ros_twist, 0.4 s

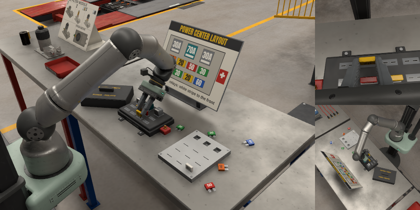R 442 -86 64, -69 15 -71, 22 98 0, 28. Base. Camera -341 -796 767, 66 52 -54, 59 -80 -5

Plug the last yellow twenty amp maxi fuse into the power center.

twist: {linear: {x: 0.000, y: 0.001, z: -0.014}, angular: {x: 0.00, y: 0.00, z: 0.00}}
gripper: {position: 0.001}
cmd_vel: {linear: {x: 0.000, y: 0.000}, angular: {z: 0.000}}
